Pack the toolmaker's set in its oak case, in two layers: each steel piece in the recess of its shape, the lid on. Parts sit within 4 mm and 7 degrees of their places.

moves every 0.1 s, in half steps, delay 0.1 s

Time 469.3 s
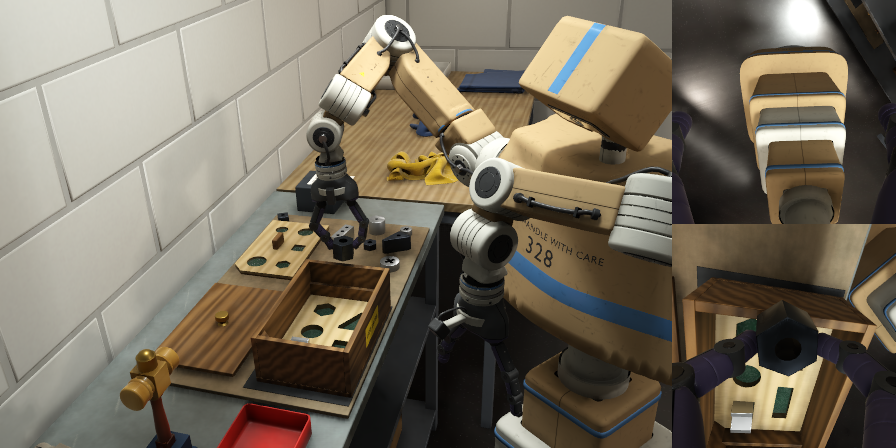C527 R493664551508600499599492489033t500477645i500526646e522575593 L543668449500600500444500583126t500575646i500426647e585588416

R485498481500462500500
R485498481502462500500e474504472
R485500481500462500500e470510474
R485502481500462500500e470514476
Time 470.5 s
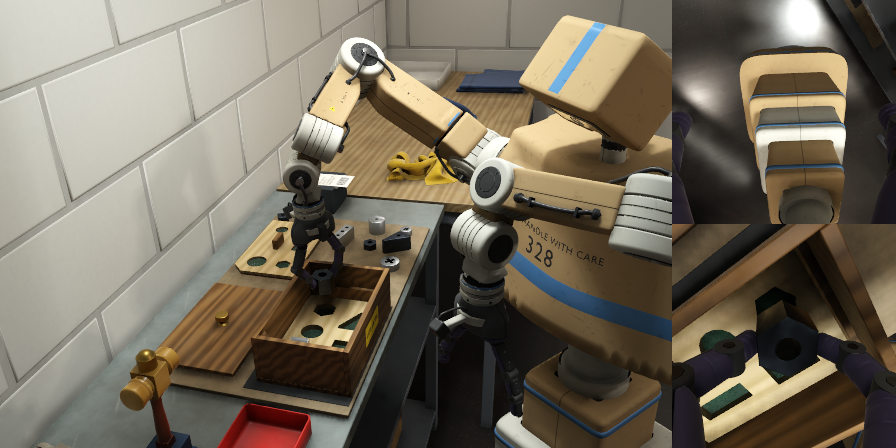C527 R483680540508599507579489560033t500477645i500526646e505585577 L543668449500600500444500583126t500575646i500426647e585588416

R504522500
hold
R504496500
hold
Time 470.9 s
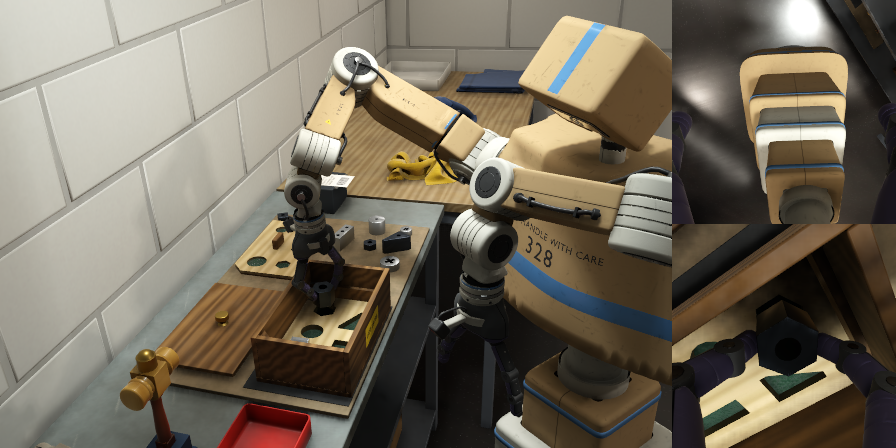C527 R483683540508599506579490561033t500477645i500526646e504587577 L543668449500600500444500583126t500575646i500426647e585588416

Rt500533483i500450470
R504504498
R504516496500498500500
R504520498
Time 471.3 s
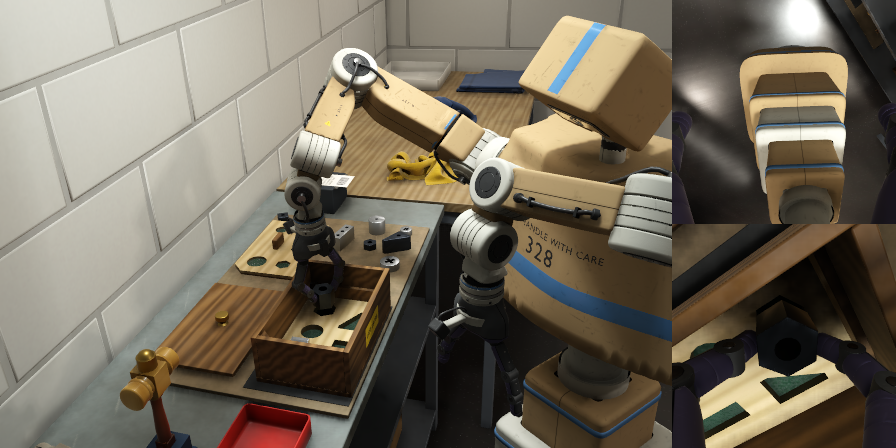C527 R483686540508599506579490561033t500477645i500526646e503588576 L543668449500600500444500583126t500575646i500426647e585588416

R502518500
R504516500
R504514500
R504506500
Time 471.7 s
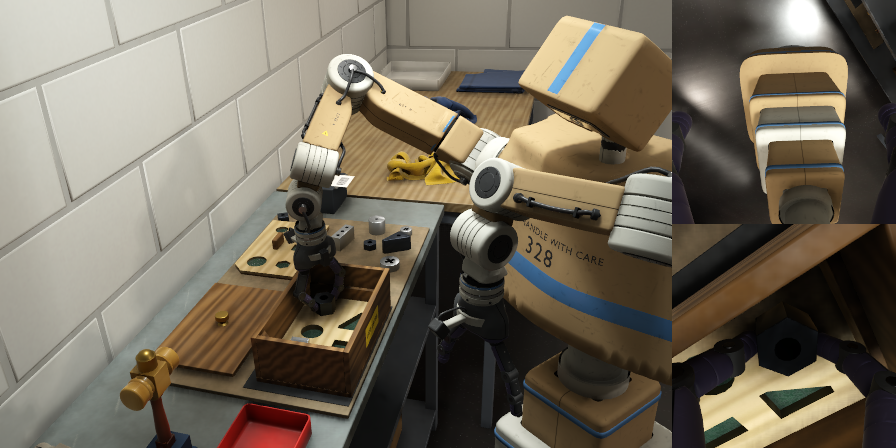C527 R483690540508599506578490561033t500477645i500526646e502589576 L543668449500600500444500583126t500575646i500426647e585588416

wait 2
R502496500t500518493i500472489
Rt500499500i500499500
Rt500498500i500502500
R504492500t500497500i500504500
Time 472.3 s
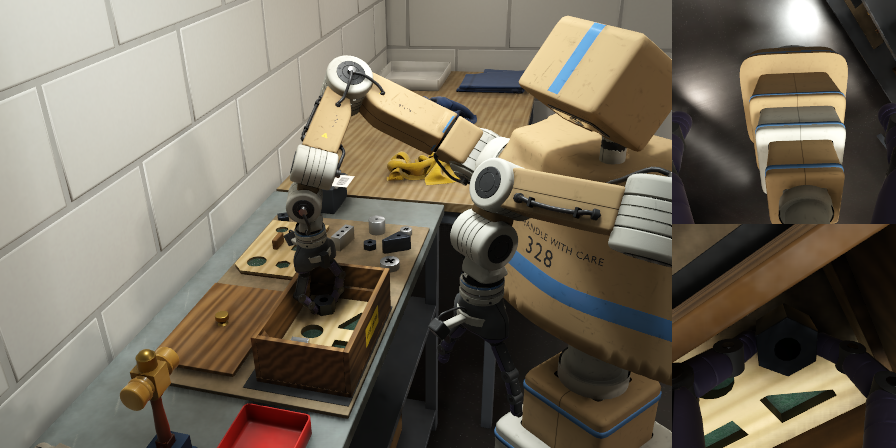C527 R483691540508599506578490561034t500475645i500526646e501590576 L543668449500600500444500583126t500575646i500426647e585588416

R504476500
R504456502
R503428508i500501500
R505410520500498498500t500493500i500505500
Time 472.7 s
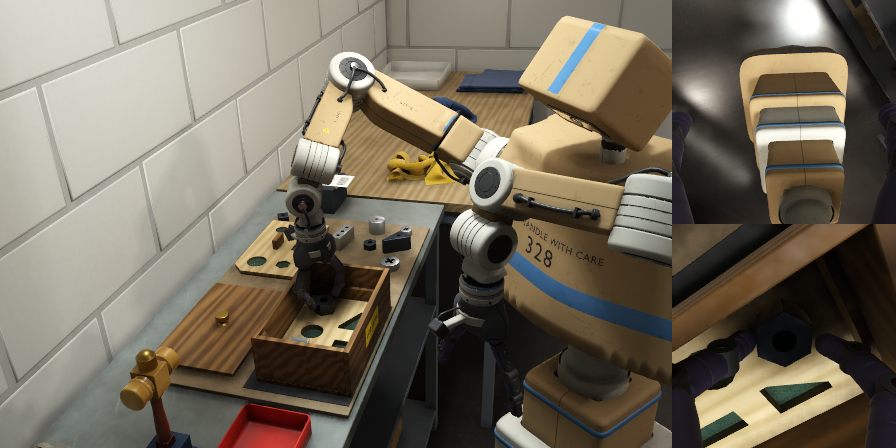C527 R483685540508599506578490561041t500472645i500530646e505586578 L543668449500600500444500583126t500575646i500426647e585588416

R507416550498494498500t500481500i500517500
R511434579496490496500t500479500i500519500
R515458601494488496500t500484500i500515500e549492577
R515480607494488496500e554490567
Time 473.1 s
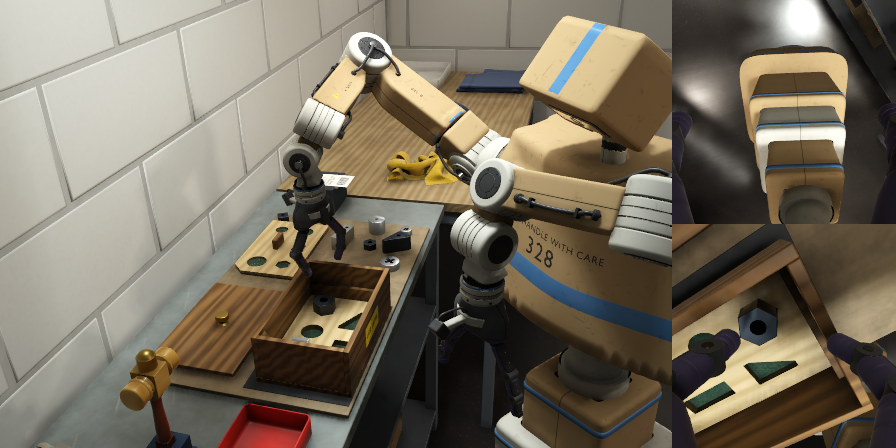C527 R484670550509600504576491565068t500457646i500542647e512582587 L543668449500600500444500583126t500575646i500426647e585588416

R515490609494486496500e556490556
R517494609494486496500e553492549
R517496613496486498500e549500545
R515498613496488498500e543504539
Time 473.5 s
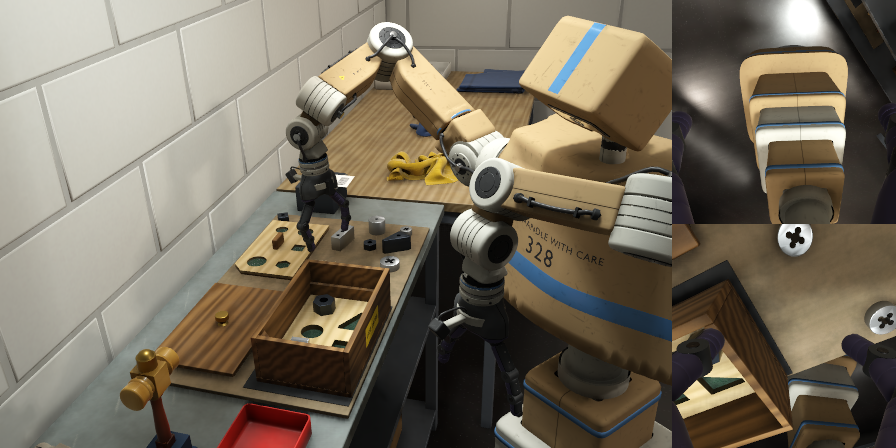C527 R487668575511599498568494573083t500450646i500549646e527581604 L543668449500600500444500583126t500575646i500426647e585588416

R515498613496488498500
R515498613494486498500
R515502613494486498500
R515508613496488498500
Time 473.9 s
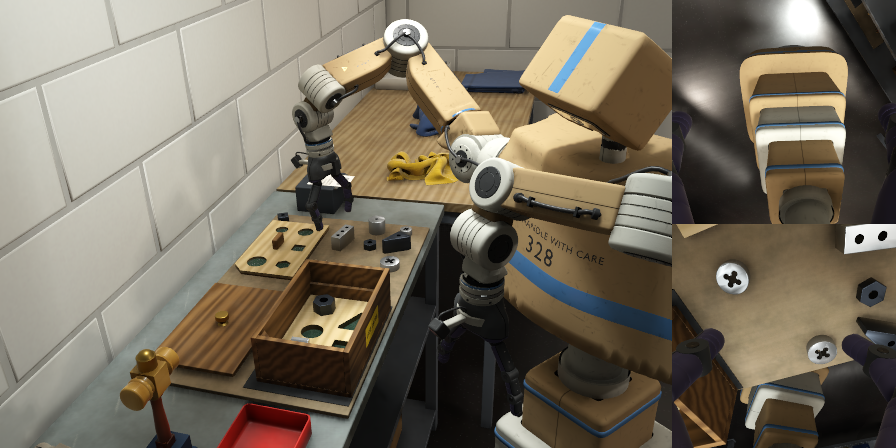C527 R490668598513599493561498579083t500450646i500549646e535581610 L543668449500600500444500583126t500575646i500426647e585588416

R515526605498488500500
R514542591498488500500
R510548559498492500500
R504542530
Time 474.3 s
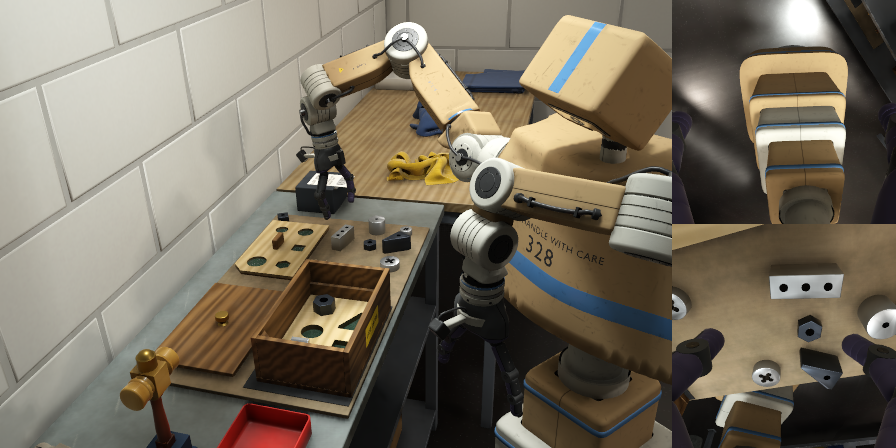C527 R492675618514598490555501584083t500450646i500549646e534586613 L543668449500600500444500583126t500575646i500426647e585588416

R503524510
hold
R504498500
hold
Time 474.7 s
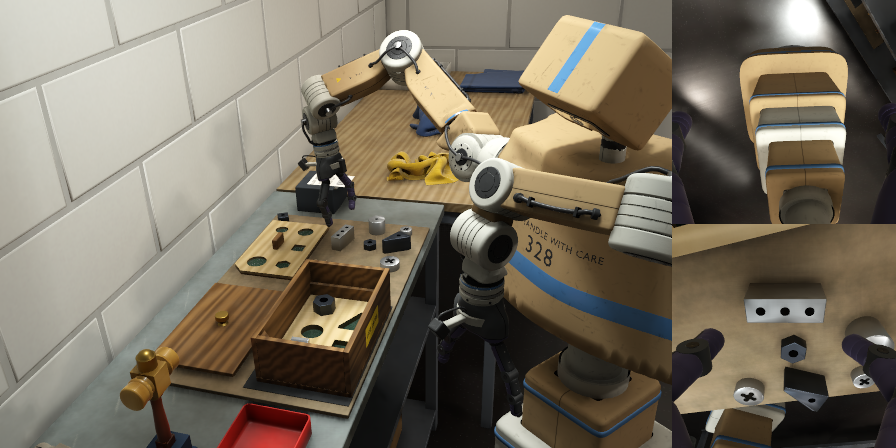C527 R492680620514598490554500584083t500450646i500549646e533587614 L543668449500600500444500583126t500575646i500426647e585588415

hold
hold
R504512500
R504528500
R504546498
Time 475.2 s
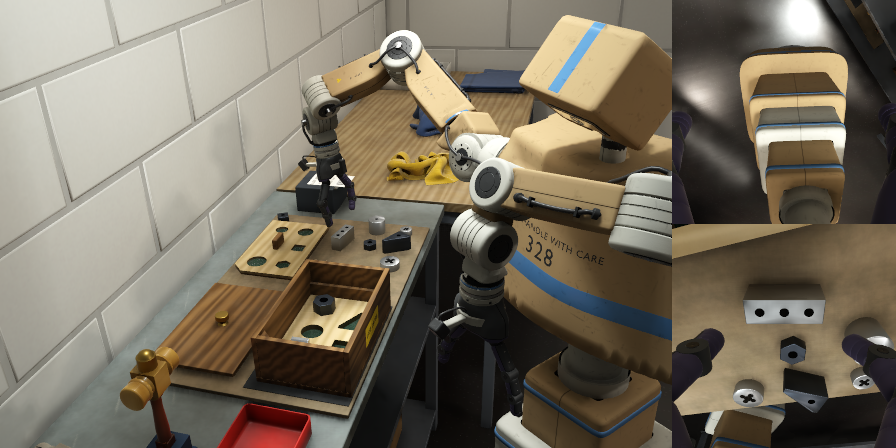C527 R493682620514598490554500584083t500450646i500549646e533589615 L543668449500600500444500583126t500575646i500426647e585588416

R504552498
R504544500
R504530500t500507500i500494500
R502514500t500513500i500488500
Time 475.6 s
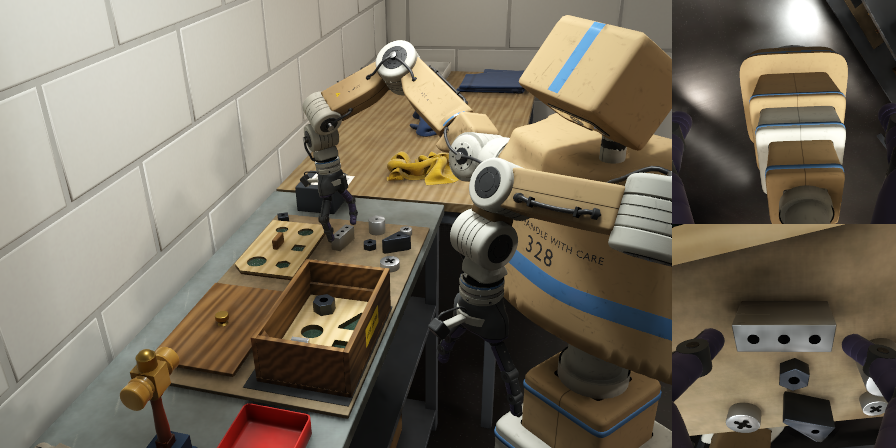C527 R493692620515598490554500584083t500450646i500549646e531595617 L543668449500600500444500583126t500575646i500426647e585588416

R502504500t500502500i500498500
Rt500509500i500486499
Rt500522497i500467493
Rt500537490i500449481
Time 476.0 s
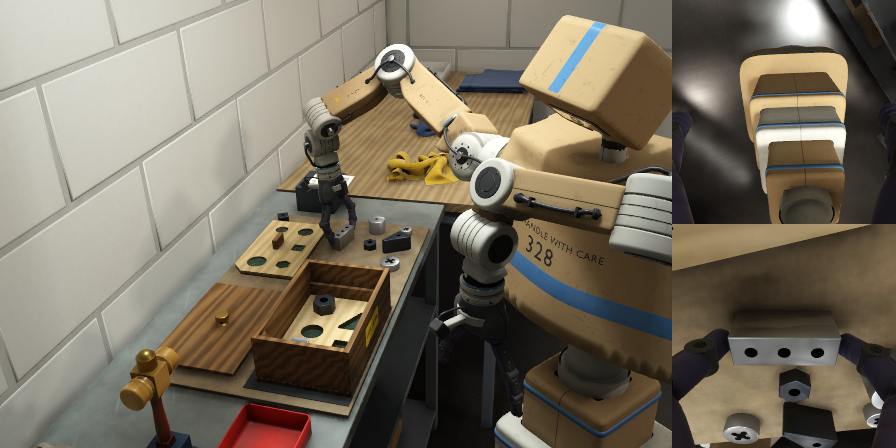C527 R493694620514599490554500584068t500457646i500542646e531595617 L543668449500600500444500583126t500575646i500426647e585588416

Rt500537489i500448480
Rt500540487i500445477
hold
R504494500
R504478500
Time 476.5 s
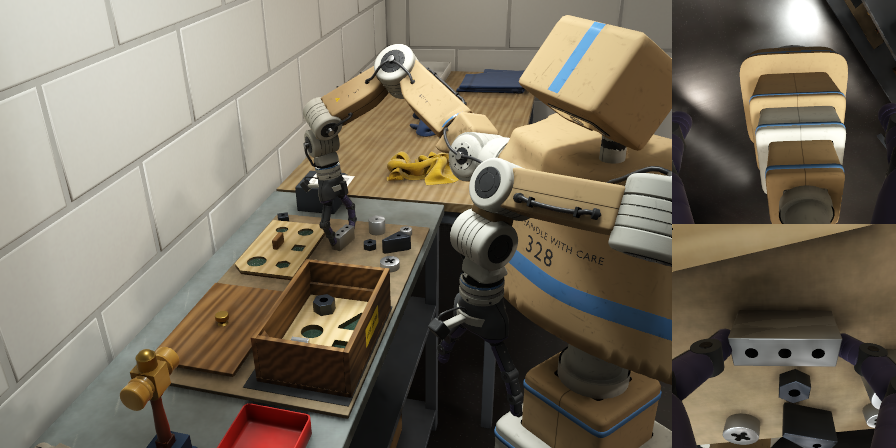C527 R493694620514599491554500584065t500460646i500541646e531595617 L543668449500600500444500583126t500575646i500426647e585588416

R504458498
R504426496
R503402490
R502396468500498500500
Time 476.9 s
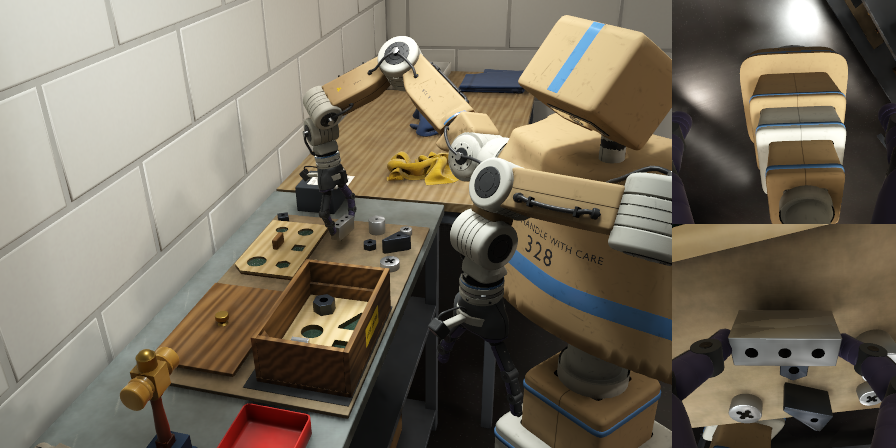C527 R493681620514599491554500584065t500460646i500541646e534587614 L543668449500600500444500583126t500575646i500426647e585588415

R500408438500496498500
R498432412500494498500
R499458398500494500500
R499474390498494500500e489500493
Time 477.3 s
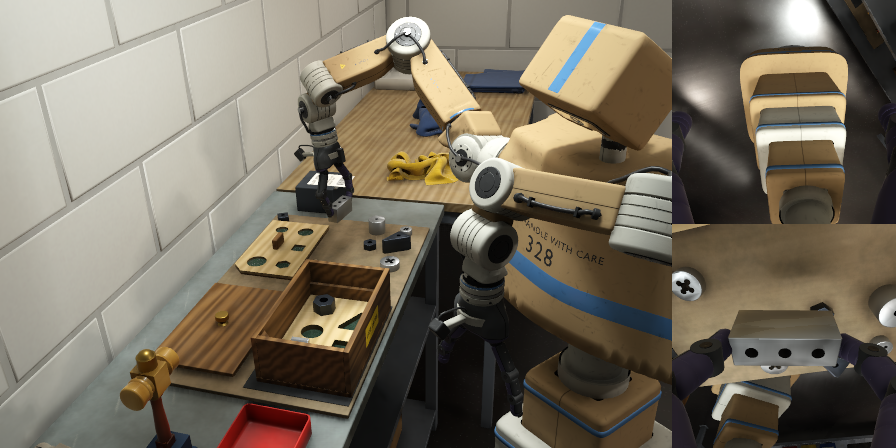C527 R492667603515599492551499586065t500460646i500541646e536579609 L543668449500600500444500583126t500575646i500426647e585588416

R500482386498494500500e477506491
R499488388498494500500e469504482
R498488386498494500500e462498472
R498488384e458496465
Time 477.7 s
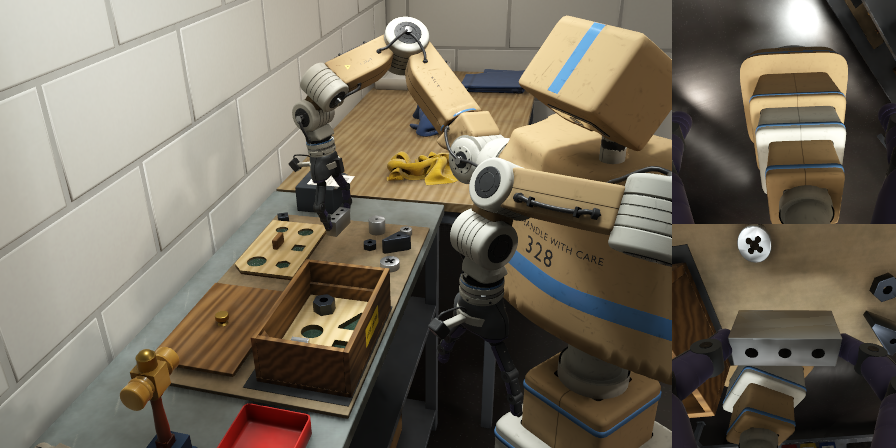C527 R491665582515599493547499588065t500460646i500541646e532580607 L543668449500600500444500583126t500575646i500426647e585588416

R498486384496496500500e457492457
R498486386496494500500
R498486386498494500500
R498486384498494500500
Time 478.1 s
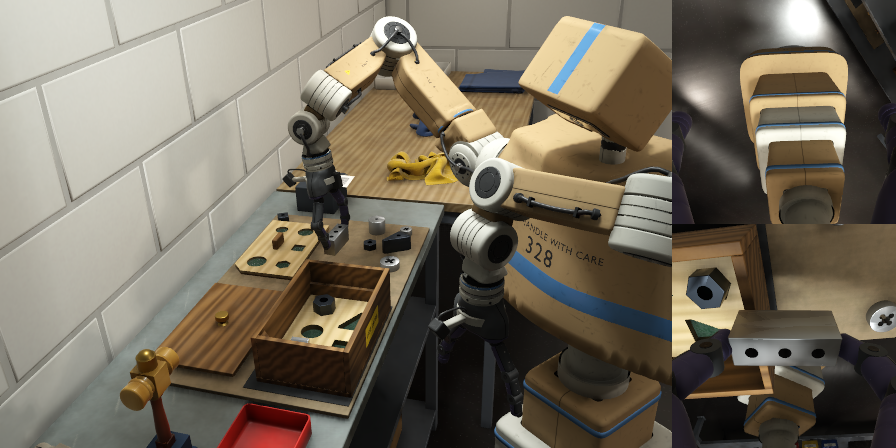C527 R490663556516599494543499590065t500460646i500541646e522576595 L543668449500600500444500583126t500575646i500426647e585588416

R498486384498494500500e455494429
R498486384496494500500e453502429
R496488384496494500500e451512425
R496492386496494500500e453520421
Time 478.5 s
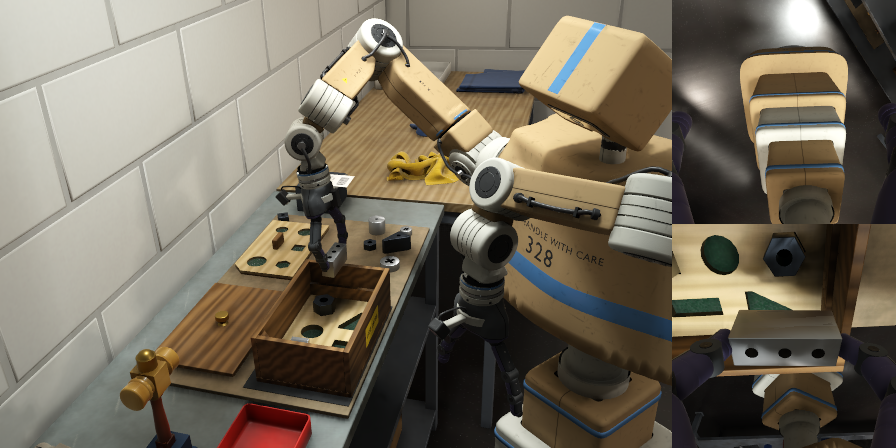C527 R489661532516599495539499592065t500460646i500541646e513576579 L543668449500600500444500583126t500575646i500426647e585588416

R498498384498494500500e452528413
R499516390498496500500e452536413
R498540404498496500500e453550423
R500570436e456560445
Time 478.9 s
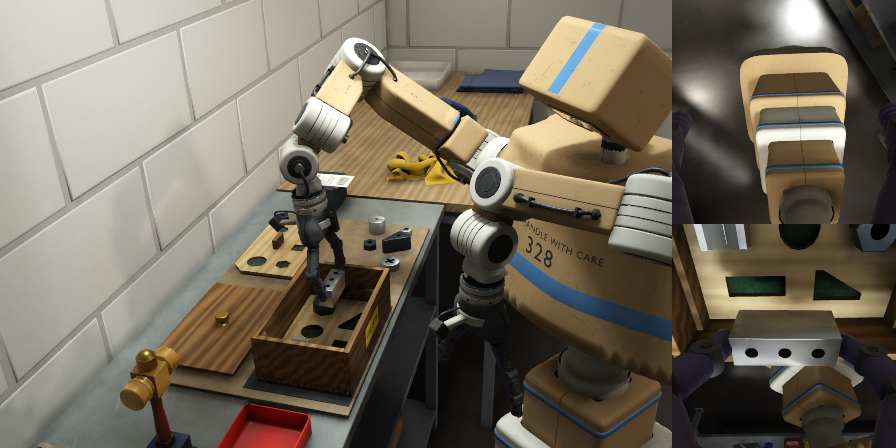C527 R489666509517598495535499594065t500460646i500541646e503583561 L543668449500600500444500583126t500575646i500426647e585588416

R500586470
R501578492
R502556498
R502526500
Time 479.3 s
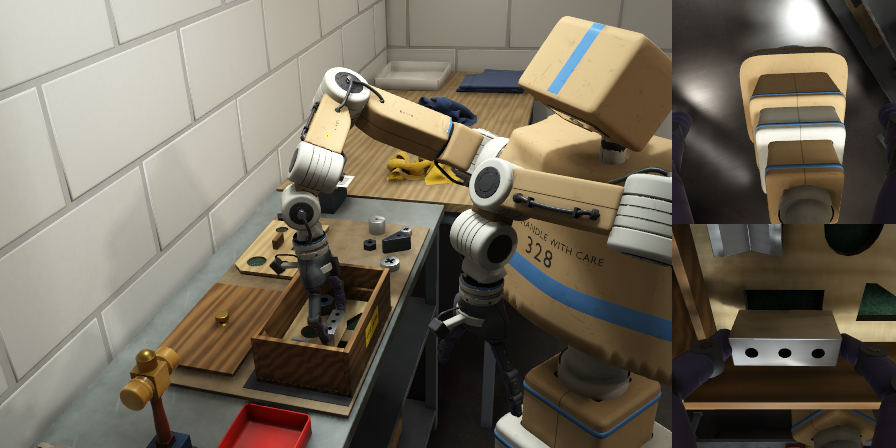C527 R488682505517598495535499594065t500460646i500541646e498592557 L543668449500600500444500583126t500575646i500426647e585588416

R502506502
hold
hold
R502506500
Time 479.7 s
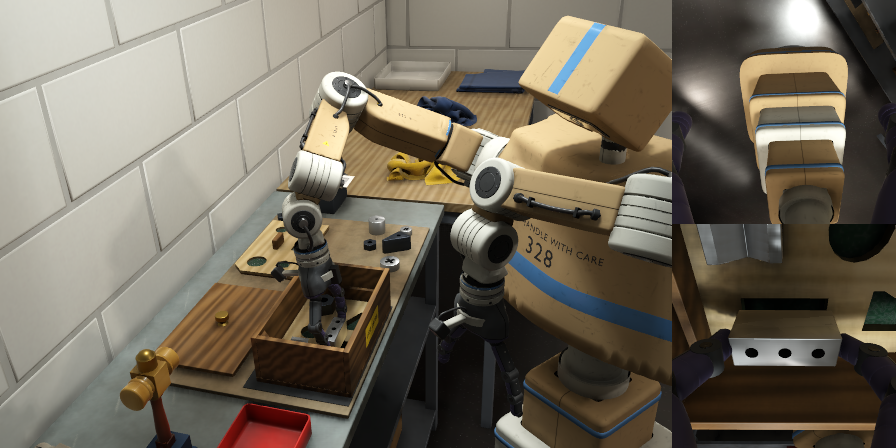C527 R488683505516598494535500594065t500460646i500541646e497593557 L543668449500600500444500583126t500575646i500426647e585588416

R500516500
R502520500
R502518500
R504516500
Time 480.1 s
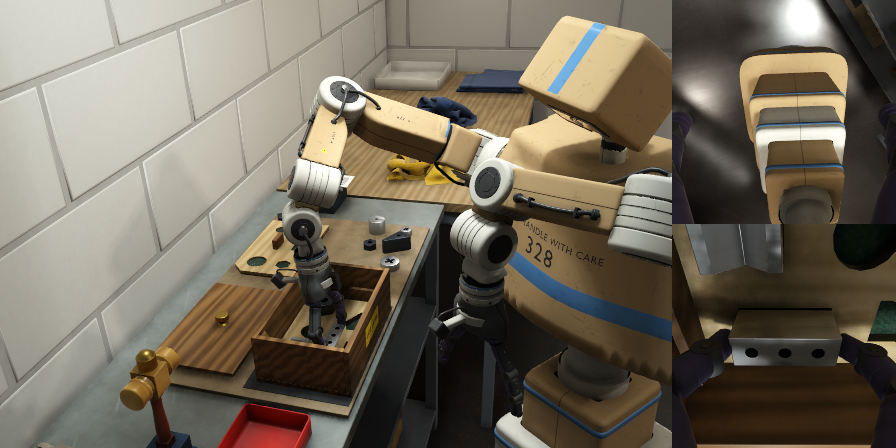C527 R488688505517598494535500594065t500460646i500541646e496595556 L543668449500600500444500583126t500575646i500426647e585588416

R502512500
R502504500
hold
R504496500
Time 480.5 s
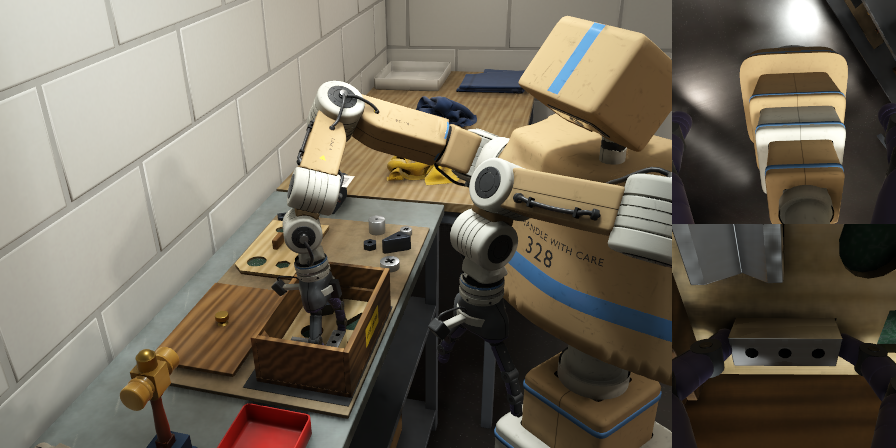C527 R488691505516598494535500594065t500460646i500541646e496597556 L543668449500600500444500583126t500575646i500426647e585588416

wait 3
R502496500t500521496i500469493
Rt500499500i500500501
Rt500498500i500502500
R504492500t500496500i500504500
R504478500t500496500i500504500
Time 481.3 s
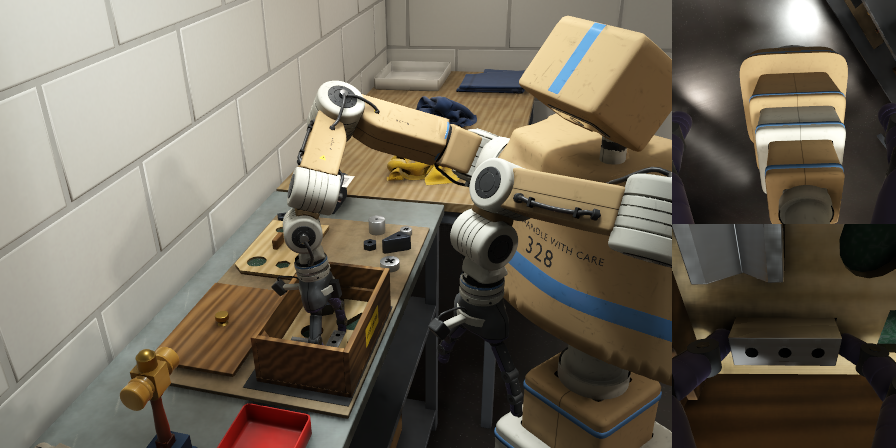C527 R488690505517598494535500594071t500457646i500544647e496597556 L543668449500600500444500583126t500575646i500426647e585588416

R502458502
R501432514500502500500i500501500
R502416530500504500500t500501500i500499500e518464533
R502422558502510502500t500508500i500490500e520468553
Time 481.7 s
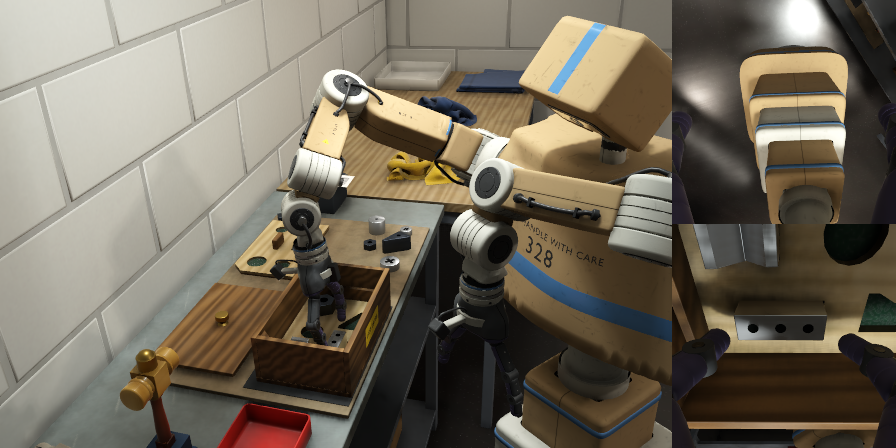C527 R488678508516599494536500593076t500454646i500546647e499590561 L543668449500600500444500583126t500575646i500426647e585588416

R502440584506514502500t500502500i500498500e521478569
R505464600506516502500t500509500i500487499
R509478606508518501500t500497500i500503500
R515486607508518501500i500503500e535486578
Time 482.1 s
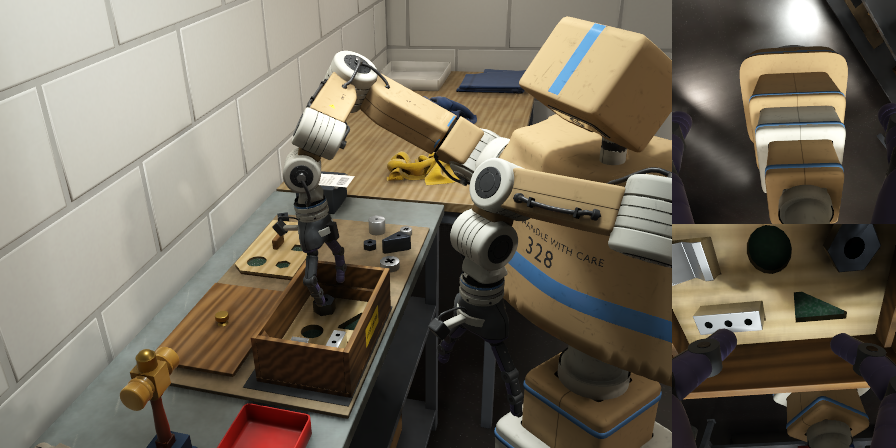C527 R488670527514599495547498588060t500461646i500538646e504587578 L543668449500600500444500583126t500575646i500426647e585588416

R519490607508518503500e547478575
R523492607506518504500e553480573
R527492606506518502500e557484570
R533490606506518502500e564486566
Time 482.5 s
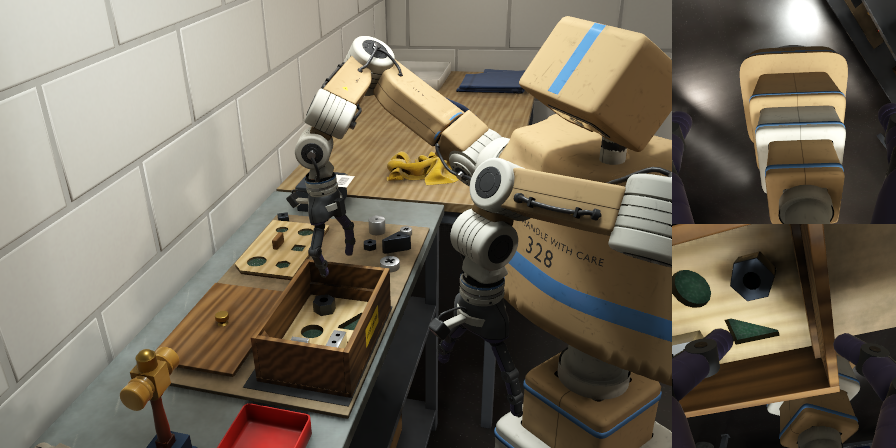C527 R492668550511599497558496581071t500456646i500543647e515584596 L543668449500600500444500583126t500575646i500426647e585588416

R539490606508518503500e572484561
R543492603508518503500e582478551
R545490601506518504500e587476542
R549490599506518504500e589482538
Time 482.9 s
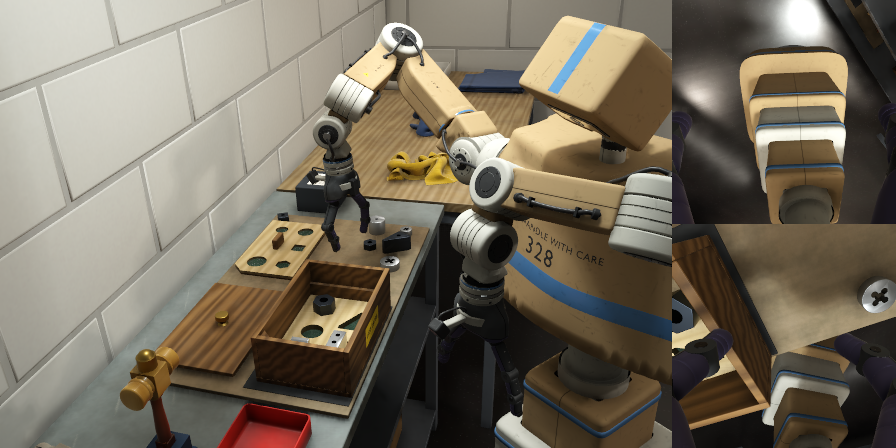C527 R500667571508600499568495573071t500456646i500544647e533581609 L543668449500600500444500583126t500575646i500426647e585588416

R551490599506518504500e591492536
R555492599506516502500e588498530
R556494594506516502500
R562502594506516502500
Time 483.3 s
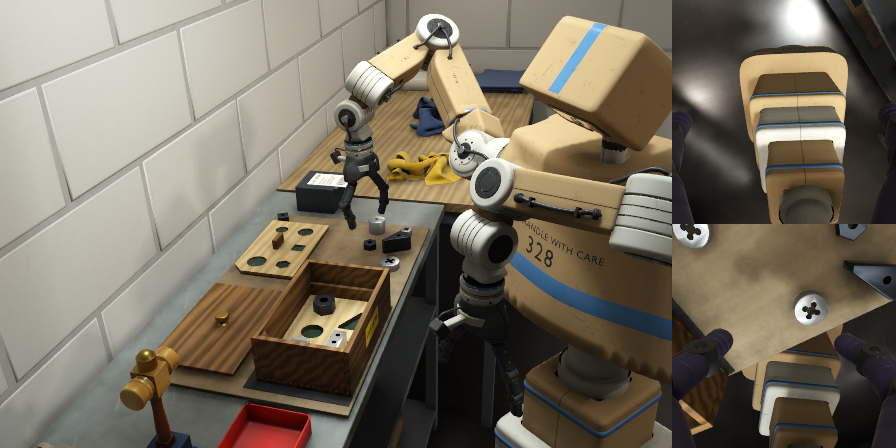C527 R511666591506600500577495564071t500456646i500544647e553581616 L543668449500600500444500583126t500575646i500426647e585588416

R562514590506516504500
R557534578504514504500
R548552563504510502500
R531554540504506500500
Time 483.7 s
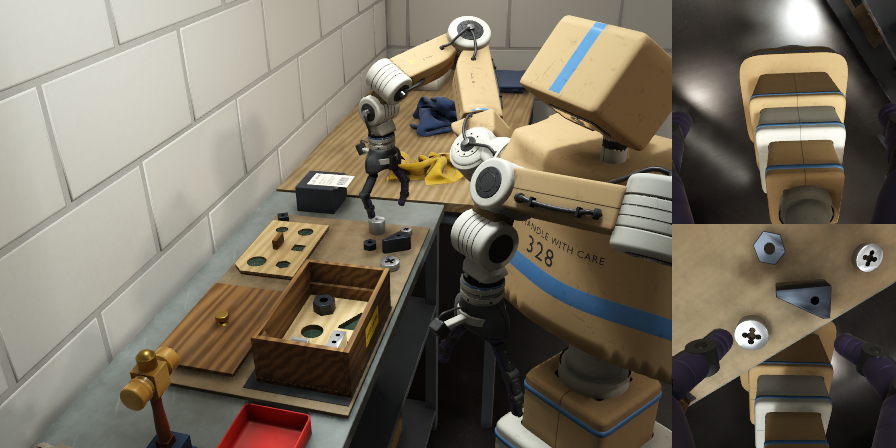C527 R522673607504600502582496556071t500456646i500544647e568585620 L543668449500600500444500583126t500575646i500426647e585588416

R515544517
R506524504
hold
R502498500
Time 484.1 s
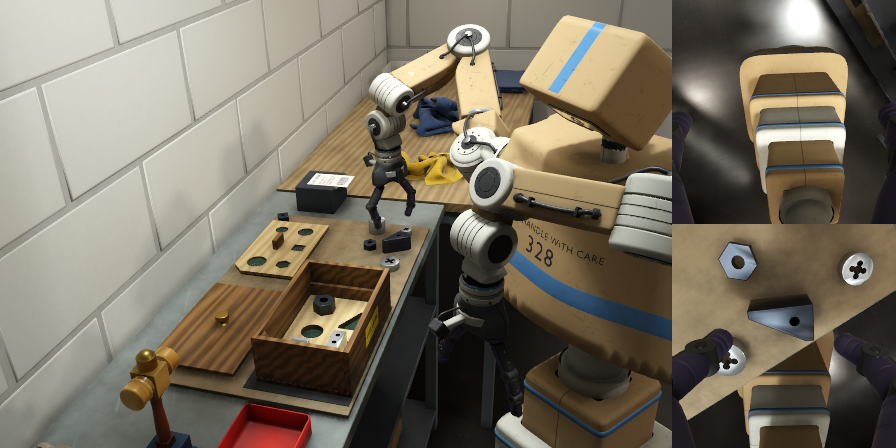C527 R523680610505600503583495555071t500456646i500544647e568588622 L543668449500600500444500583126t500575646i500426647e585588416

hold
R502500500
R502512500
R502528500
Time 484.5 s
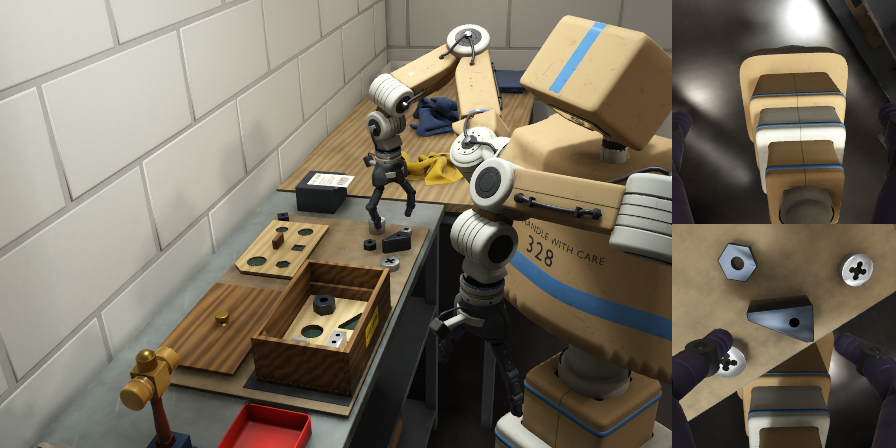C527 R523681610505600503583494555071t500456646i500544647e567589622 L543668449500600500444500583126t500575646i500426647e585588416

R502544500
R502554498
R504544498
R504530500t500506500i500494500
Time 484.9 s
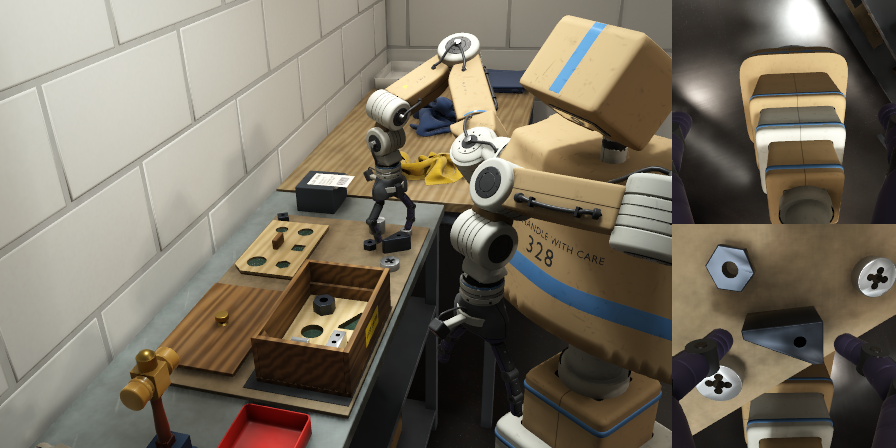C527 R523690610505600503583494555071t500456646i500544647e564593624 L543668449500600500444500583126t500575646i500426647e585588416

R504514500t500512500i500488500
R502504500t500512500i500488500
Rt500504500i500493499
Rt500514497i500477495
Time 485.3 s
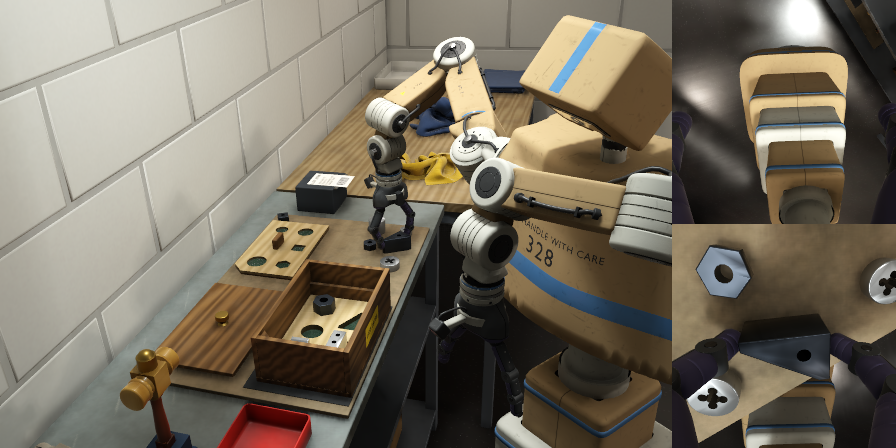C527 R523693610505600503583494555057t500464646i500537647e563595625 L543668449500600500444500583126t500575646i500426647e585588416

Rt500528491i500458484
Rt500536486i500449476
Rt500535487
Rt500537485i500447474
R504492498t500537486
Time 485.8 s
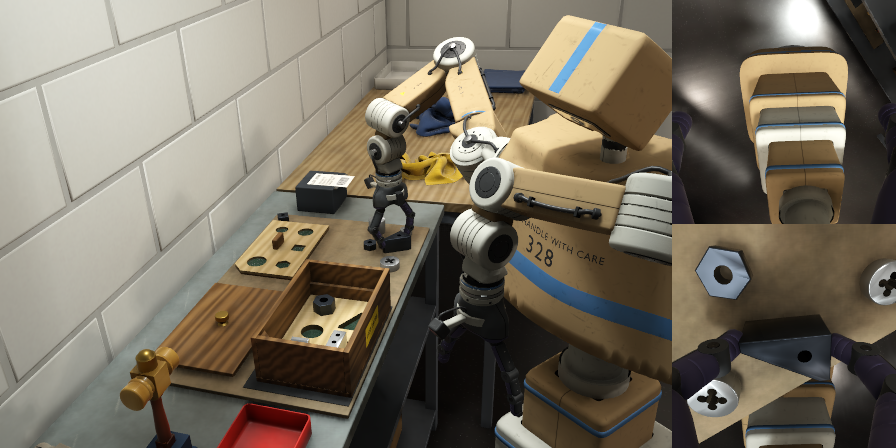C527 R523694610505600503583495555053t500466645i500536646e563595625 L543668449500600500444500583126t500575646i500426647e585588416

R504478498
R502456498
R495428492500508502500
R487414485500516502500
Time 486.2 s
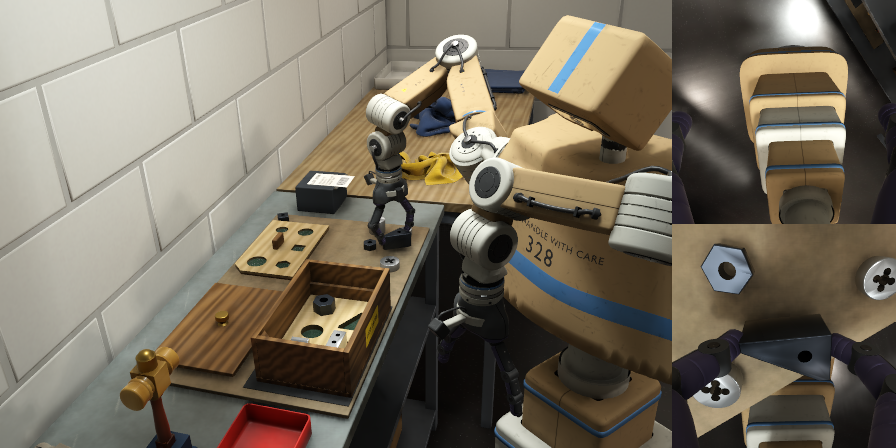C527 R523688609504600503583495555053t500466645i500536646e565591623 L543668449500600500444500583126t500575646i500426647e585588416

R476420474500528502500
R470440466500536500500
R467460462500540500500
R469470460500540502500
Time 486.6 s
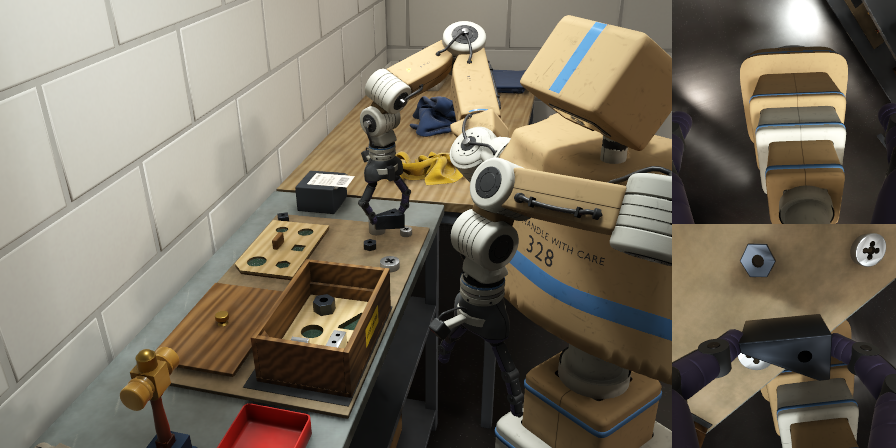C527 R518675605504600503592496539053t500466645i500536646e564586620 L543668449500600500444500583126t500575646i500426647e585588416

R471476460498540502500
R473478460498540502500
R473484462500540502500e463484482
R475486460500540502500e463482480
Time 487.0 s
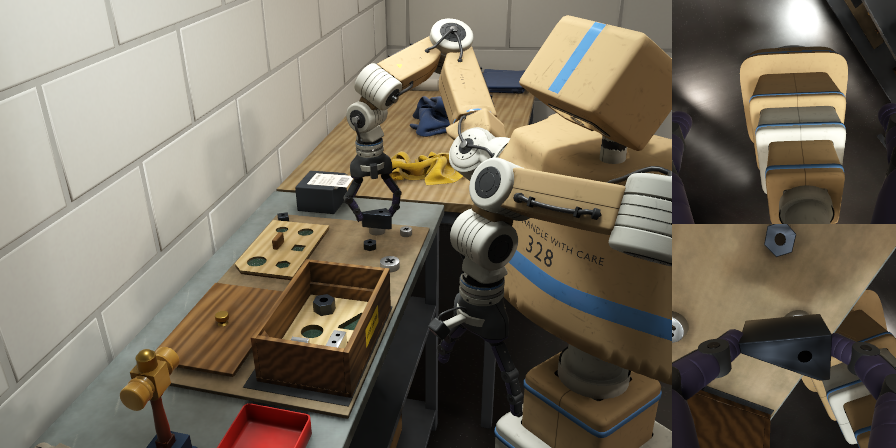C527 R511670595503600502600497507053t500466645i500536646e554583618 L543668449500600500444500583126t500575646i500426647e585588416

R477486459498540502500e463490484
R479486459498540502500
R479488459498540502500
R481488457500540502500
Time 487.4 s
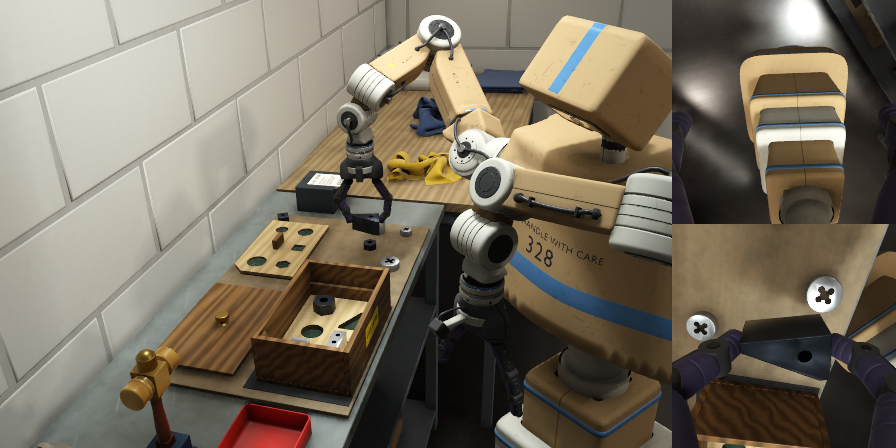C527 R505668587503600501598498478053t500466645i500536646e547581615 L543668449500600500444500583126t500575646i500426647e585588416

R481486457500540502500
R483486457498540502500
R487488459498540500500
R489488459498540500500
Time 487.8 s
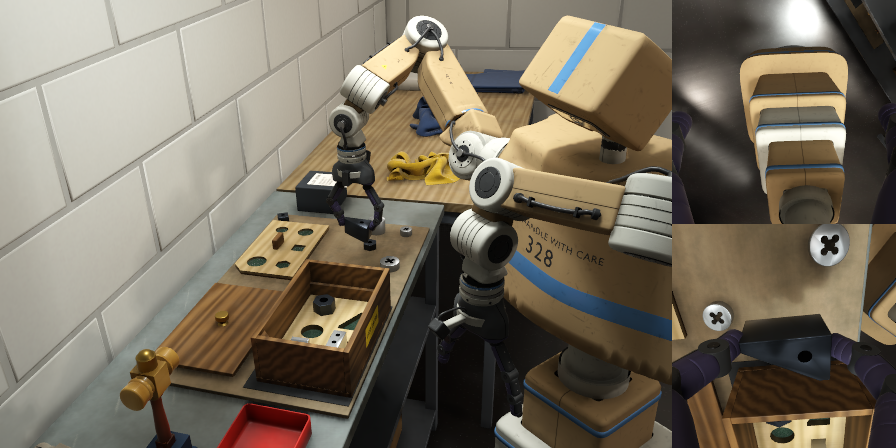C527 R501666578501600500587499451053t500466645i500536646e540580612 L543668449500600500444500583126t500575646i500426647e585588416

R489488457498540500500
R489486457498540502500
R491486456498540502500
R493486456498542502500
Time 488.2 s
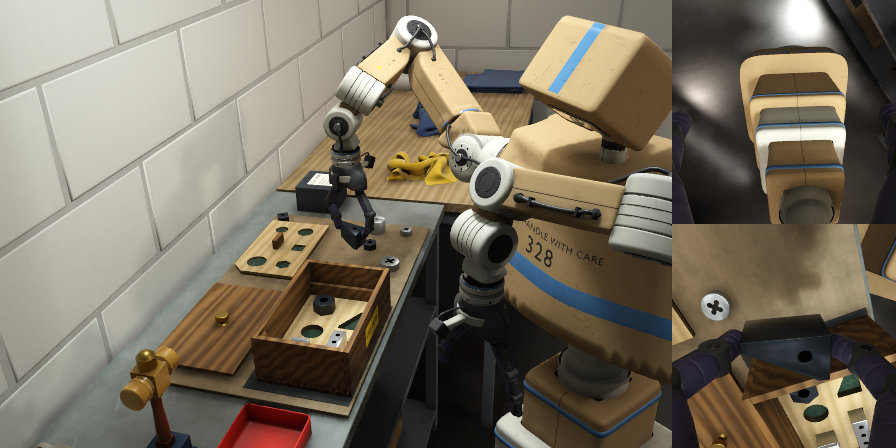C527 R498665570501600499572499431053t500466645i500536646e535579608 L543668449500600500444500583126t500575646i500426647e585588416

R495488454498540500500
R497488456498540500500e472496478
R499486456498540500500
R499486456498540500500
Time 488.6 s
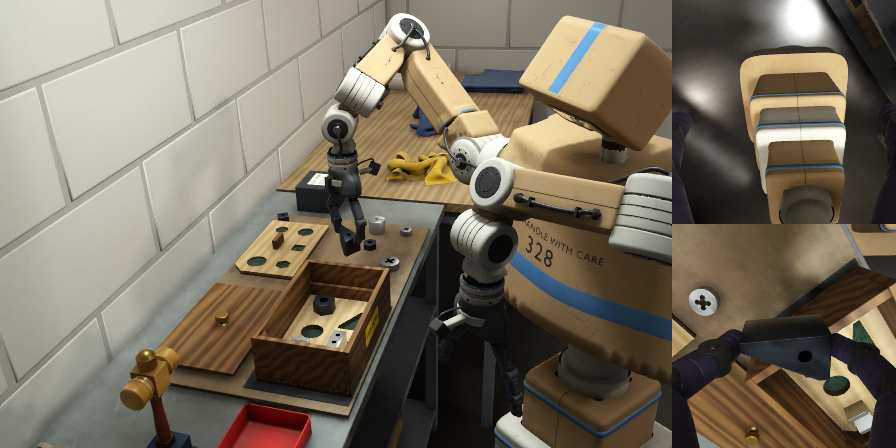C527 R496663560500600499545499411053t500466645i500536646e529577602 L543668449500600500444500583126t500575646i500426647e585588416

R501488454498540500500
R503488454496540500500
R503488454496540500500
R505490454496540500500
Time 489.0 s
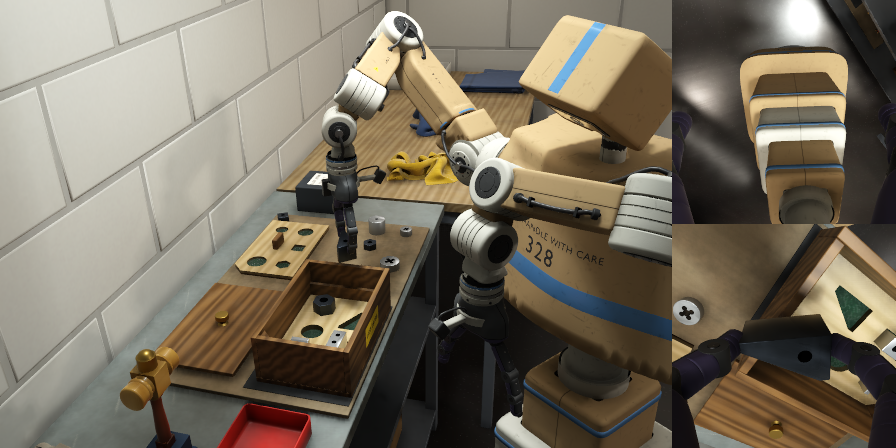C527 R496662551500600498521498402053t500466645i500536646e526575597 L543668449500600500444500583126t500575646i500426647e585588416

R507492453498540500500
R509496453498540500500e480498469
R509500453498540500500e476502472
R511506453496540500500e470508472
